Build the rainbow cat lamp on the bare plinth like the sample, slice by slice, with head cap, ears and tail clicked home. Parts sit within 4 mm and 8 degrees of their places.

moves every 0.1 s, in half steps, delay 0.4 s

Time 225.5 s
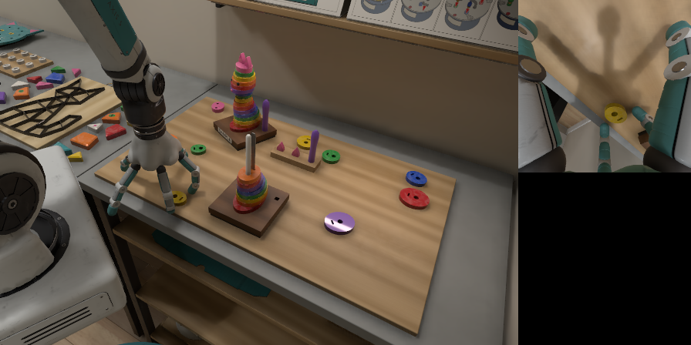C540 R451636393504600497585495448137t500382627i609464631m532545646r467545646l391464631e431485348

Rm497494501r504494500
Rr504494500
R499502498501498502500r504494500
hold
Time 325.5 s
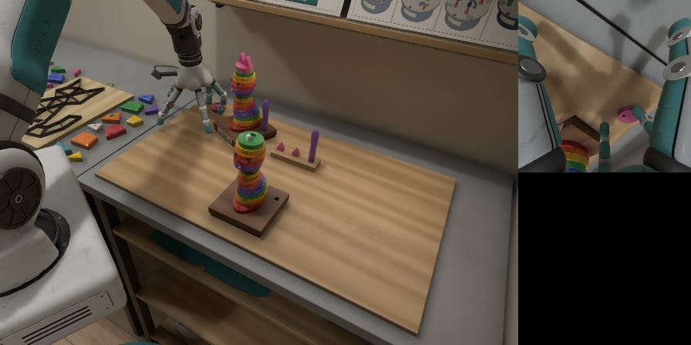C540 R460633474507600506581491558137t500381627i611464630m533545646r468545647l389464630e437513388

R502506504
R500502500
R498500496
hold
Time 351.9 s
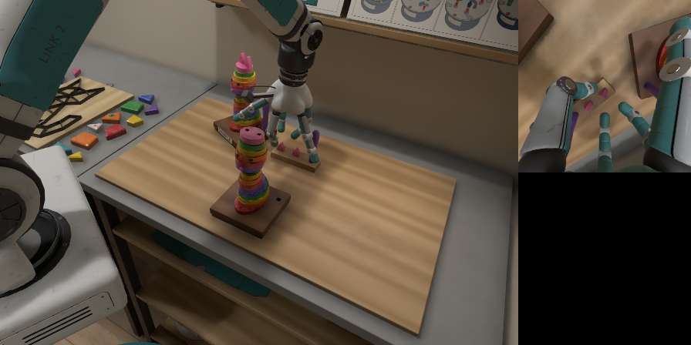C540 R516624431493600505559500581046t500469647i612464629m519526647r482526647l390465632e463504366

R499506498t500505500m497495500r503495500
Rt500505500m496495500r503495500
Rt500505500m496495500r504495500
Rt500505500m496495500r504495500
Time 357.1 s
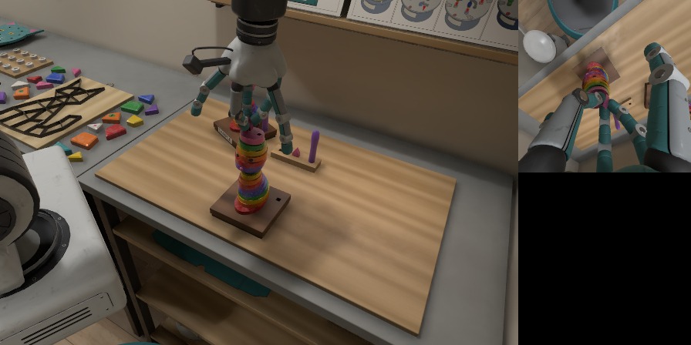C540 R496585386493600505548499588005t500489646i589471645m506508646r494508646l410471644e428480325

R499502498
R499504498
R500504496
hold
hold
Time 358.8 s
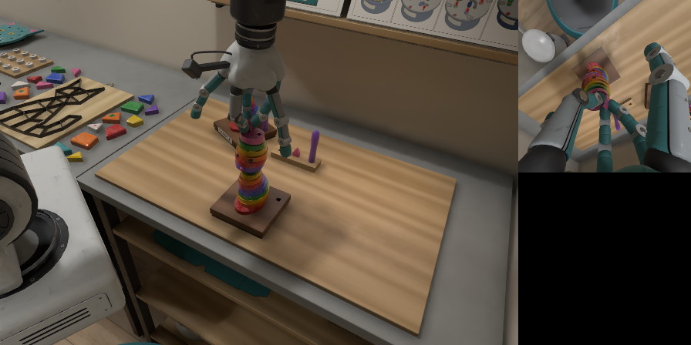C540 R496586386493600506548498588004t500490645i589471645m506509645r495509645l411471645e428480326

hold
Rt500516490m491488491r509488491
Rt500500499m500499500r500499500
Rt500499500m500501500r500501500
Rm500500499
Rt500500499m500500499r500500499
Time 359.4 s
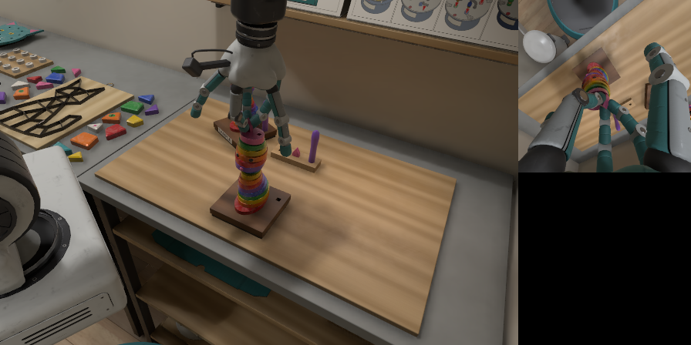C540 R496586386493600505548499588005t500489645i589471645m506509645r494509646l411471645e428480326

Rm500500499r500500499
R500498496t500496499i502499499m502503499r498503499l498500499
Rt500490500i511496494m505507500r495507500l488496493
Rt500490501i516495491m506507501r494507501l487496492
Rt500494501i515495490m505506501r495506501l487496492
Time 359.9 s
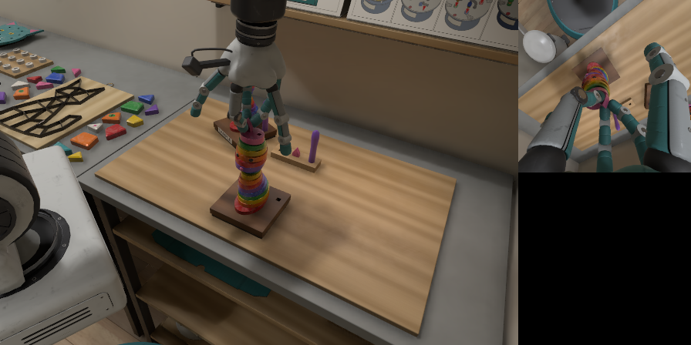C540 R496586386493600505548499588010t500486646i589471645m507511646r493511646l411471645e428480325

Ri512496491l488496491
Ri509497492l490497492
Rl491497493
Ri504499496
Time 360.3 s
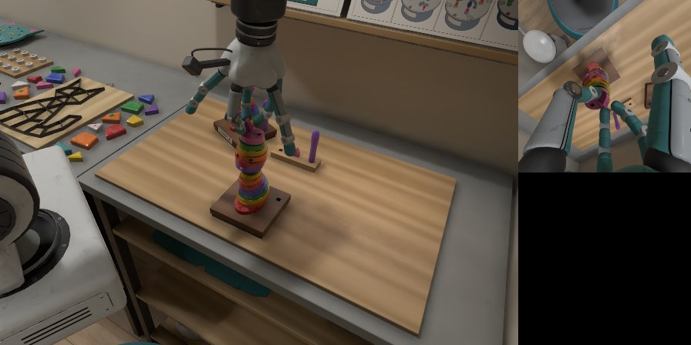C540 R496586386493600505548499588026t500477646i601467639m512517646r488517646l401468640e428480325

R500488500i502499498
R501468502
R506454508499500498500
R512452519
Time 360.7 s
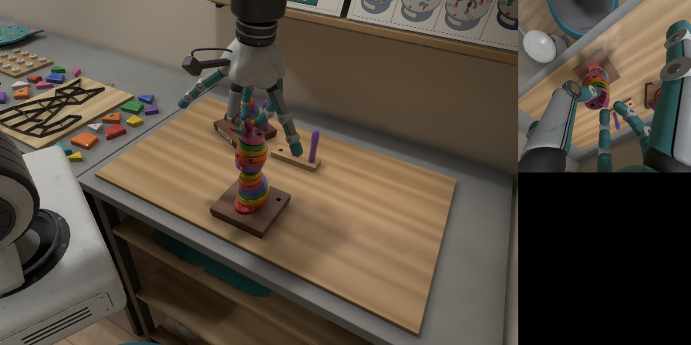C540 R496586386493600505548499588030t500477646i611464630m513519646r486519647l389464631e428480325

R521468534
R527494549501500497500
R534524564500502496500
R539552572500502496500
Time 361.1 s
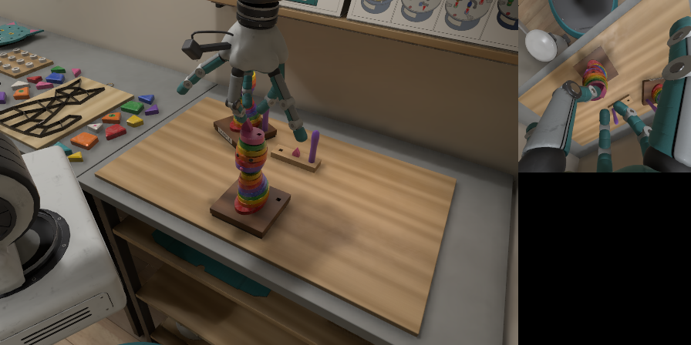C540 R497579387494600505548499588030t500477646i612463629m513519646r486519647l387463629e426480325

R545572574502502495500
R547582569503502492500
R548586562
R548586558502500495500
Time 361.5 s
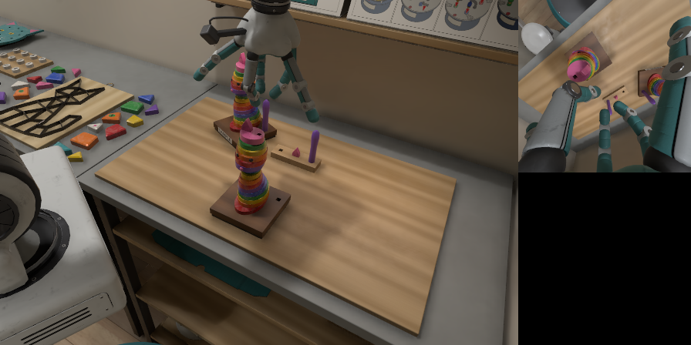C540 R503580400496600505549498587030t500477646i613463629m513519646r486519647l387463629e433481331

R548586551501502493500
R543584545501502493500
R537576536
R528566525503500497500
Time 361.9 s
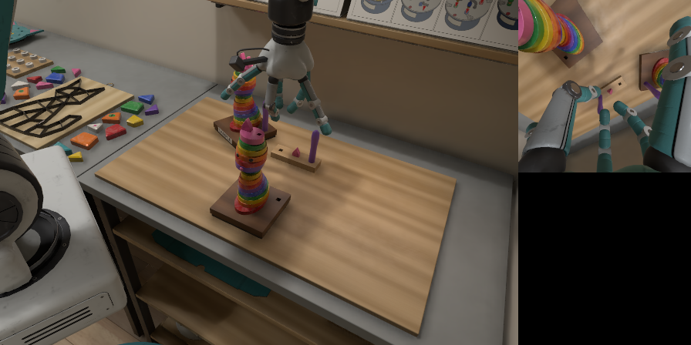C540 R514598415499600505549496587030t500477646i612463629m513519646r486519647l387463629e448488346

R518556516
R509544507
R505528502
hold
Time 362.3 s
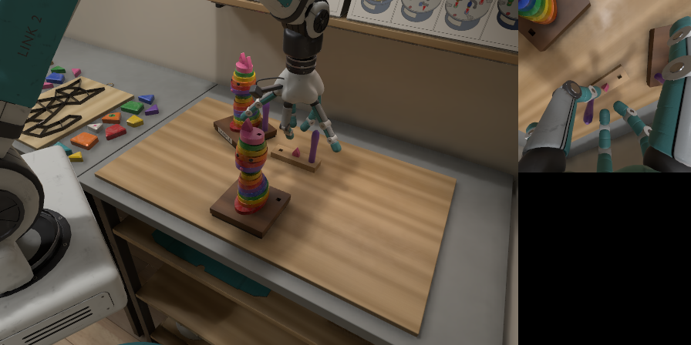C540 R523615425502600505550495587030t500477646i612463629m513519646r486519647l387463629e459498359

hold
R498498496
hold
R498506496t500503500m498498500r502497500
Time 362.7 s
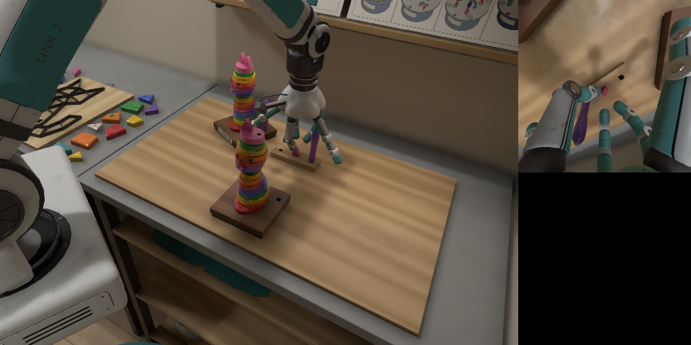C540 R525624427503600506550494587030t500477646i612463629m513519646r486519647l387463629e464503363

R500520496t500504500m498496500r503496500
R500526496502502499500t500504500m498496500r503496500
R499524498t500504500m497496500r503496500
R499516498500500500500t500504500m497496500r503496500
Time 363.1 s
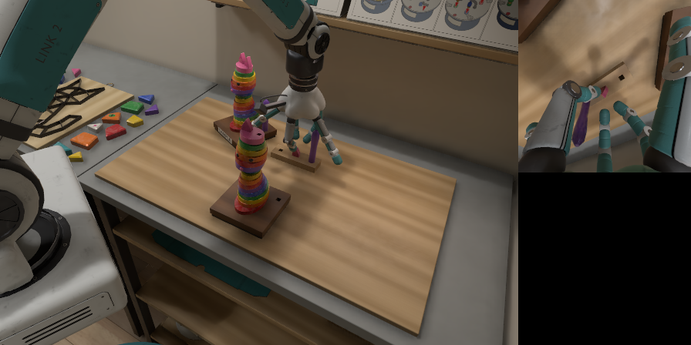C540 R525624427503600506550493587030t500477646i612463629m513519646r486519647l387463629e464503363

R499508498t500504500m497496500r503496500
Rt500504500m497496500r503495500
R498500496t500504500m497496500r503495500
Rt500504500m497496500r503495500
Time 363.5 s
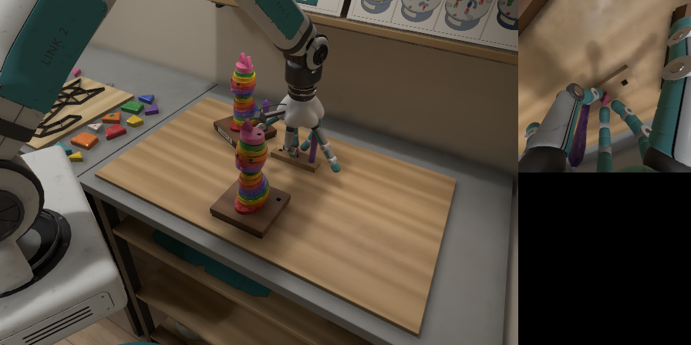C540 R525630426503600506550493586020t500482646i612463629m511515647r490515647l387463629e465505364

Rm497496500
Rt500506497i500500501m496495497r504494496
Rt500518488i498501502m490486489r511485488l503501503
Rt500528478i495502505m484478480r517478479l506502505
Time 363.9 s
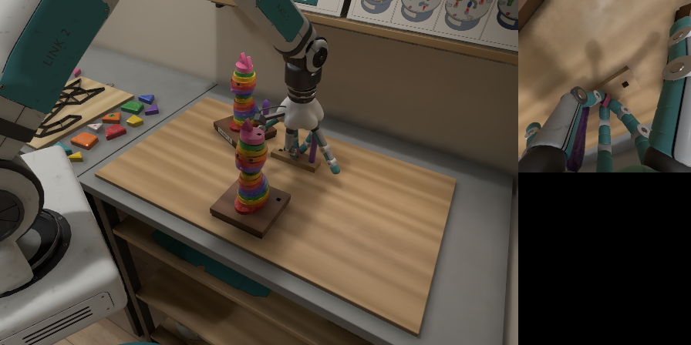C540 R525631426503600506550493586010t500486647i612463629m508511647r492510647l387463629e466506365

Rt500530475i494502505m483477478r518477477l506502505
R499494498t500530476i494502505r517476478l506502505
R499488498i494502505m484477479l506502505
R501480497i494502505l506502505
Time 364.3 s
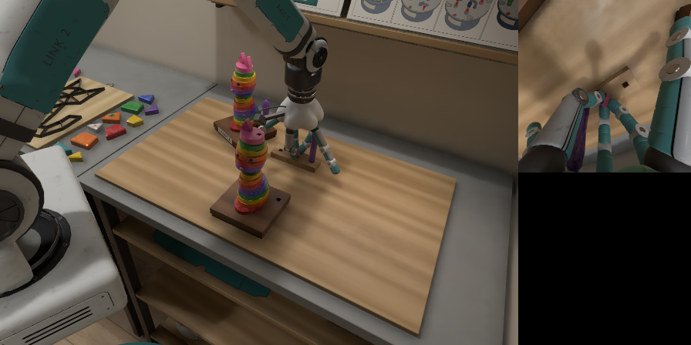C540 R525631426503600506550493586006t500488646i612464630m506509647r494508647l388464630e466506365

R501474497i494502504l506502504
R501478497i494502504l505502504
Ri494502504
Ri493502504l504501502
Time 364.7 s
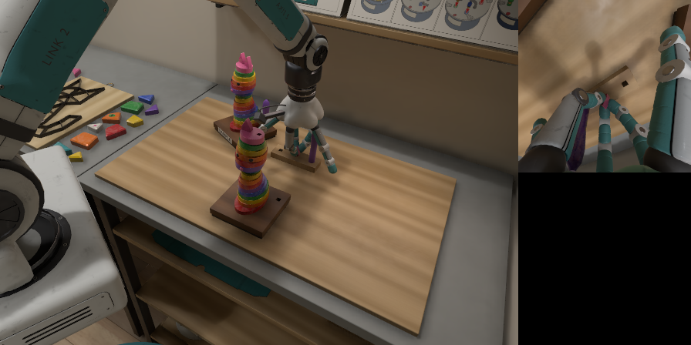C540 R525629426503600506550493586005t500489645i605466636m506509646r494508646l396466637e465505365

Ri493502504l501500500
hold
R498494496t500529477i495502502l496499497
R498482496e498486501
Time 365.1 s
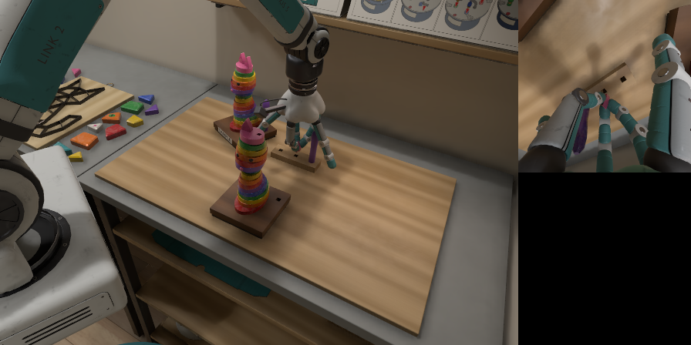C540 R525626426503600506550493586005t500489645i598468641m506509646r494508646l401468640e464504364

R499466498e500470500
R499454498e500460500
R499446498e497456499
R499450498e497456499
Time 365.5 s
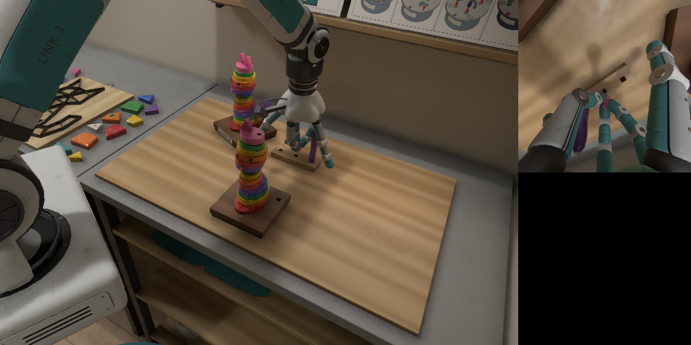C540 R525626426503600506550493586005t500489645i591470644m506509646r494508646l406469644e464504364

R499454498e500458500
R499456498e501460502
R501456497e501460502
R500458496e501460502
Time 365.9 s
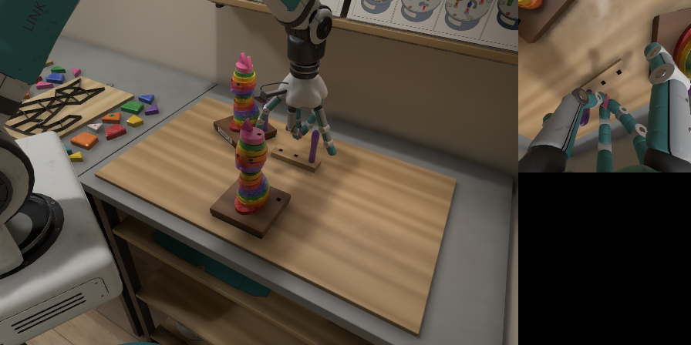C540 R525615426503600506550493586005t500489645i589471645m506509646r494508646l406470644e464496363

R500460496i499500501m484476478r516475478e501460502
R499468498e504464505
R499482498e504480505
hold
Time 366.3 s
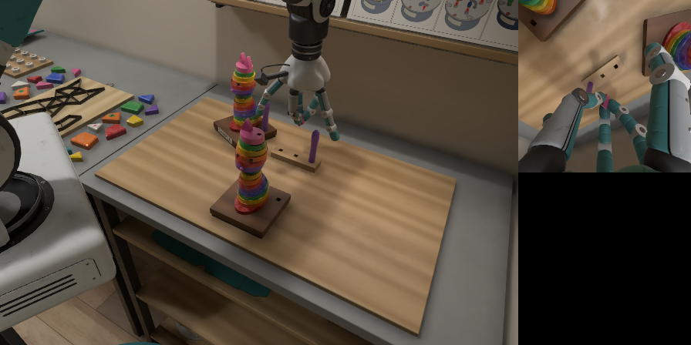C540 R525606426503600506550493586005t500489645i590471645m506509646r494508646l406470644e464486363

hold
hold
hold
R495476489
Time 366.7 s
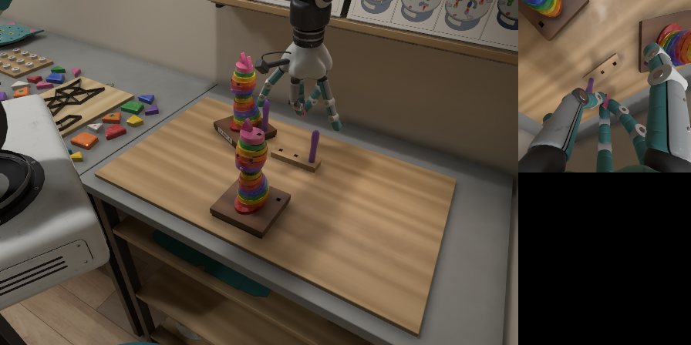C540 R525601426503600506550493586005t500489645i589471645m506509646r494508646l406470644e464479364

R491452478
R481434460498500501500
R471430443
R465430428496500502500
R459434420
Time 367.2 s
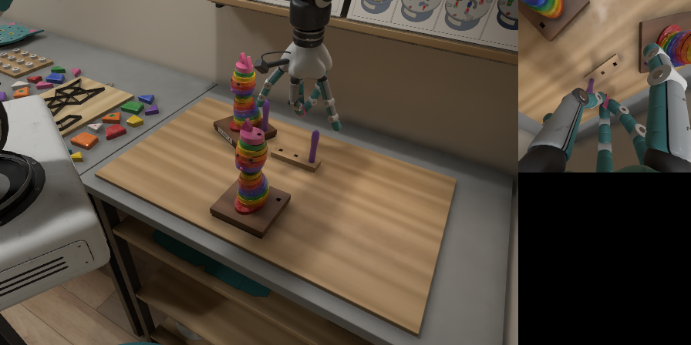C540 R524600426503600506550493586005t500489645i589471645m506509646r494508646l406470644e463478363

R458446418496500502500
R457460420494500502500
R457476418495500504500
R457490418497500503500
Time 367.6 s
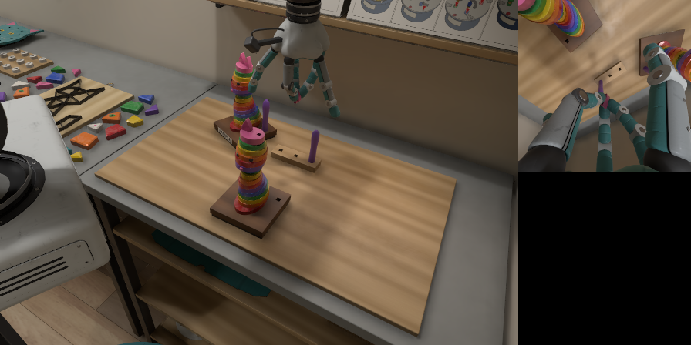C540 R519585415503600505550494586005t500489645i589471645m506509646r494508646l406470644e455468352

R461500428496500502500
R467504438
R476508454
R485510470m485475478r515475478
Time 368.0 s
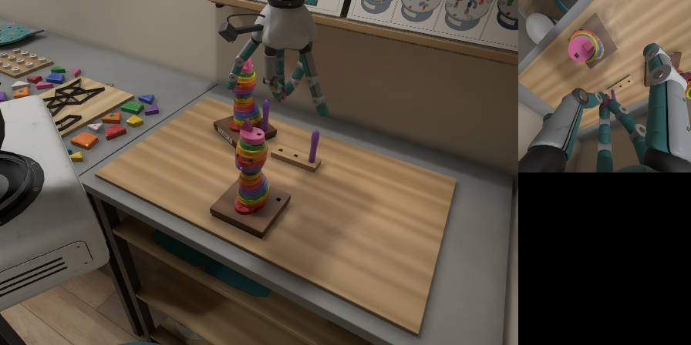C540 R509577398502600502550497586005t500489645i589471645m506509646r494508646l406470644e443460339

R491508484
hold
hold
hold
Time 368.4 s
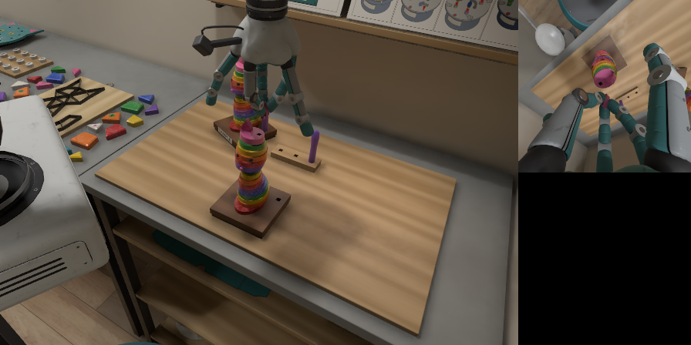C540 R502578384501600501550499586005t500489645i589471645m506509646r494508646l406470644e436457332

R501510497501502502500
R500520496503504501500
R501520497503502501500
R499512498
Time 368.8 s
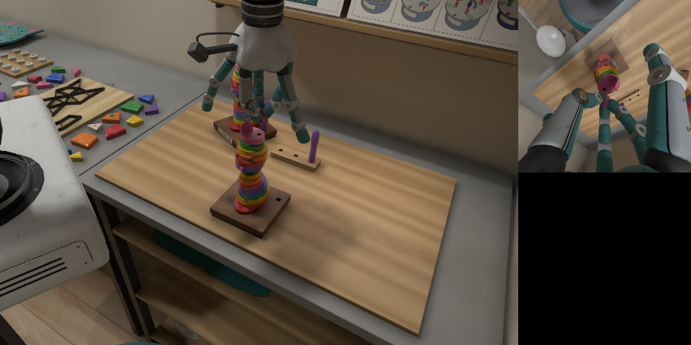C540 R501579383501600501550499586005t500489645i589471645m506508646r494508646l406470644e435457331

R499508498
R498508496
R501508497
R501508497
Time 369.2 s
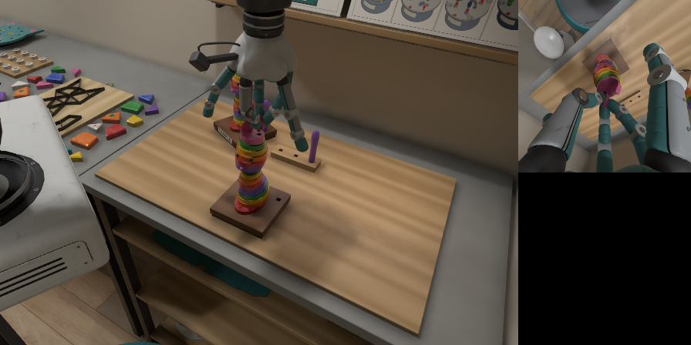C540 R501583383500600502552498586005t500489645i589471645m506508646r494508646l406470644e437458332

hold
hold
hold
R499500498
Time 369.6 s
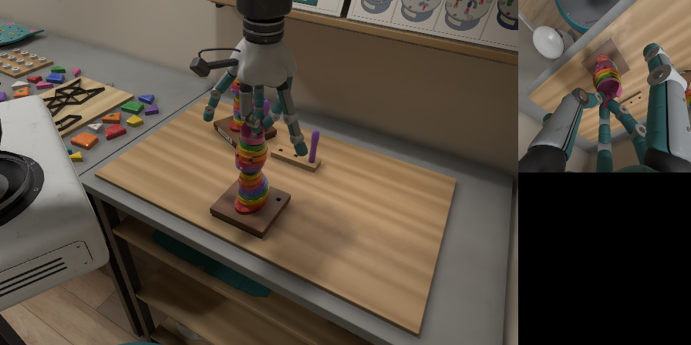C540 R501585383500600502552498586005t500489645i589471645m506508646r494508646l406470644e438458333

R499502498
R501504497
R500504496
hold
hold
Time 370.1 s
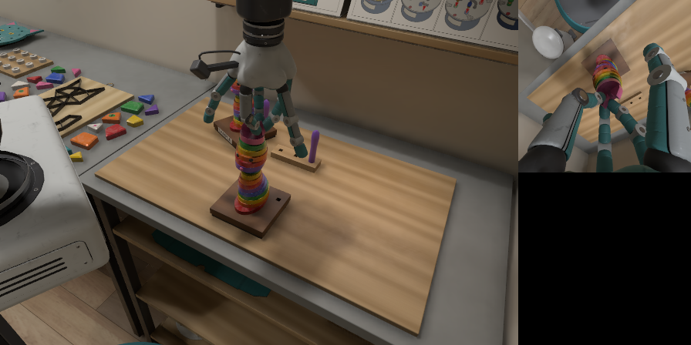C540 R501585383500600502552498586005t500489645i589471645m506508646r494508646l406470644e439458334

R499508498
R499514498
R499520498
R499526498m484477479r517476478
R499528498
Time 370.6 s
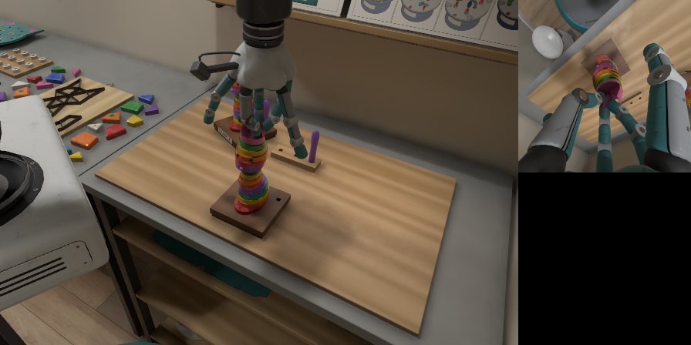C540 R501586383500600502551498586004t500489645i589471645m506508646r494508646l406470644e439458334

hold
R501518497
R501508497
R501500497
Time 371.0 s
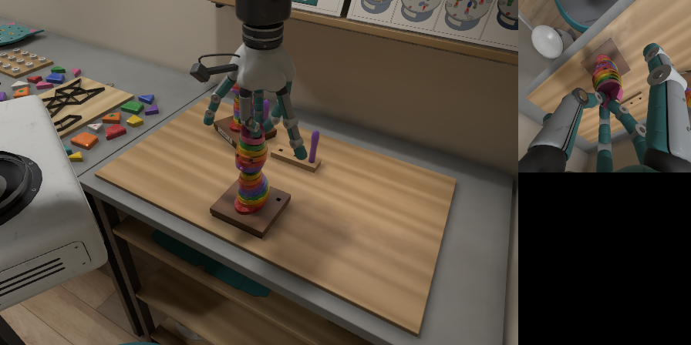C540 R501586383501600502552498586004t500489645i589471645m506508646r495508646l406470644e440458334

R501494497
hold
hold
Rt500523483m487482485r513481484l496498497
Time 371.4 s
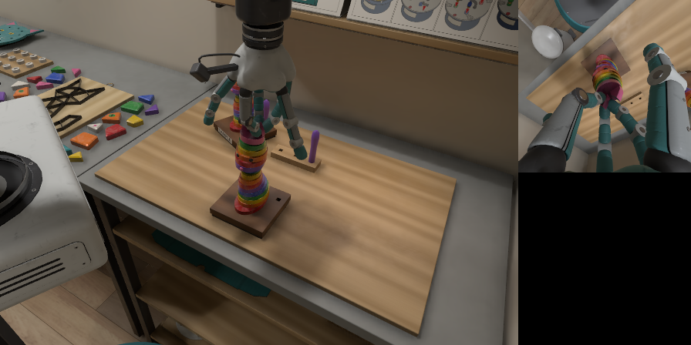C540 R501586383500600502552498586004t500489645i589471645m506508646r495508646l406470644e439458334

Rt500508496m495494496r505493496l498499499
Rt500499500m500501500r500501500l499500500
hold
R498496496t500500499m500501499r500501499
Rt500500499m500500499r500500499
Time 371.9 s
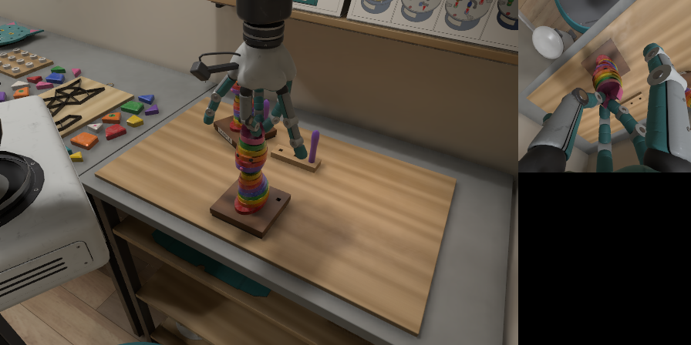C540 R501586383500600502552498586005t500489646i589471645m506508646r495508646l406470644e439458334

Rt500498499i506498497m502503499r498503499l496498497
Rt500493500i512496494m504505500r495506500l491497494
Rt500489500i515495491m506508500r493509500l487496491
Rt500489501i513496491m507509501r493510501l488496490
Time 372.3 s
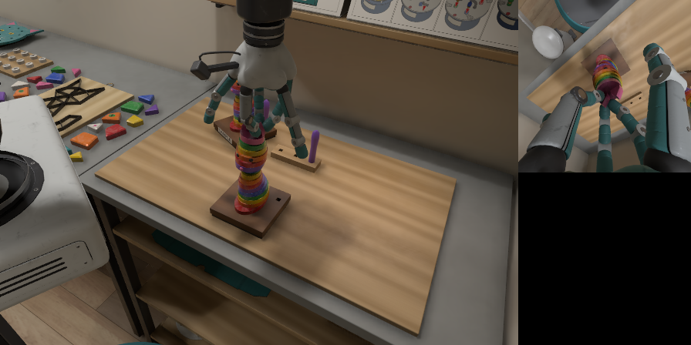C540 R501586383500600502552498586009t500486647i589471645m507510647r493510647l405470643e439458334

Rt500494500i509497493l491497492
Ri510497492r497504500l493497494
Rm501502500
Ri505498495l494498495
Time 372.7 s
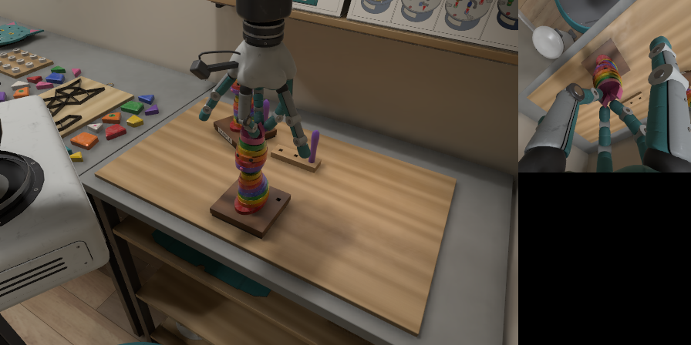C540 R501585383500600502552498586021t500480646i599468641m510514646r490514646l398467638e439458334

R501496497500502500500t500500501
R502484499499508498500
R503470501499516498500
R505460507497528497500
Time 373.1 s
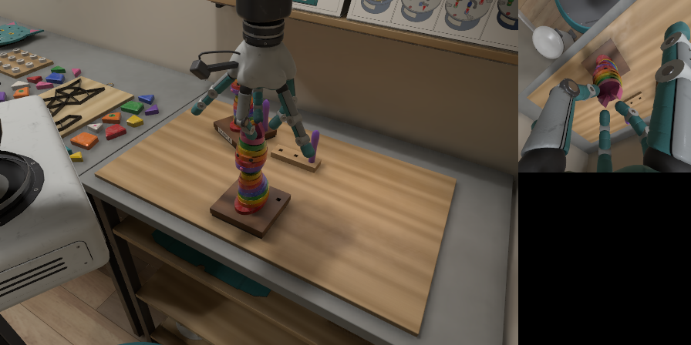C540 R501585383500600502552498586036t500474646i611464631m515521647r485521646l391465633e439458334

R511458515493542494500
R520466526492554492500
R526478535493562494500
R527490538491566495500
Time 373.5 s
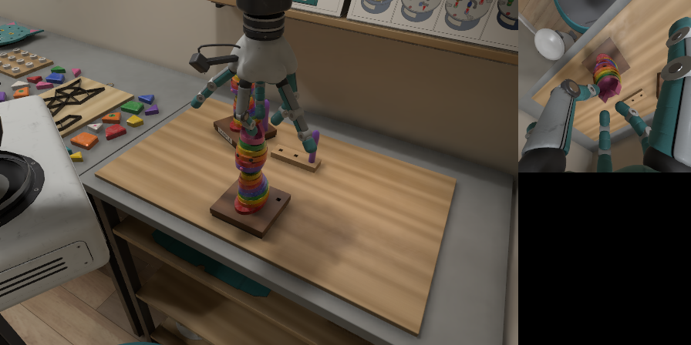C540 R502582383501600501557498582036t500474647i612463629m515521646r485521646l388464630e437458333

R526500537490568496500
R526508535490568496500
R523514534490568498500
R521518530489568500500
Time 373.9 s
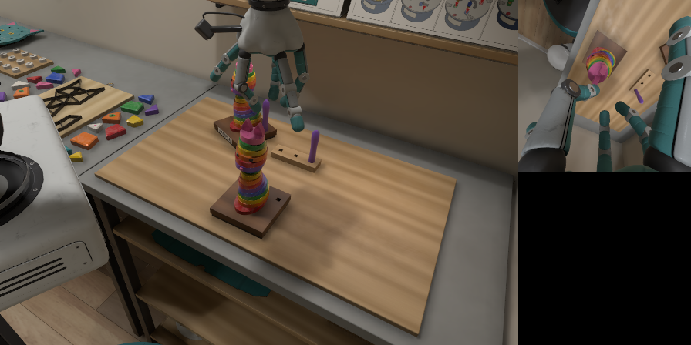C540 R506575389505600495583499555036t500474647i612463629m515521646r485521646l387463629e438458335

R523522527489568500500
R522524526490568502500
R521524524491570504500
R522526521492570506500
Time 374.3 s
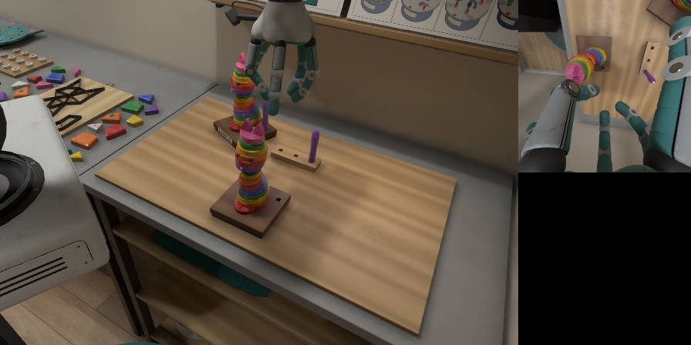C540 R511577397502599485600499507036t500474647i612463629m515521646r485521646l387463629e447463345

R521528519492568506500
R521528519492568508500
R521528519493568509500
R523530518494566511500
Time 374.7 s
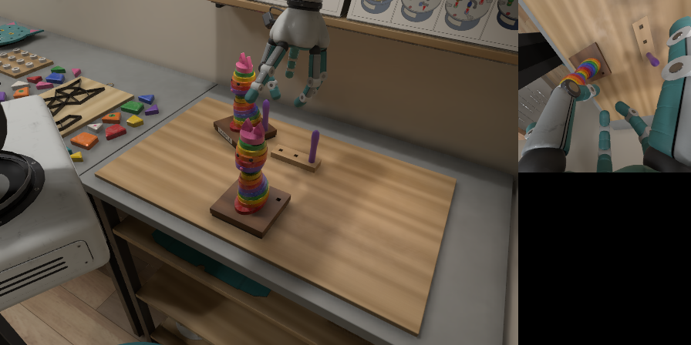C540 R516582403490597478590500457036t500474647i612463629m515521646r485521646l387463629e458471355

R525532518496566510500
R528534519498566512500
R528534519499566513500
R528534521499560513500
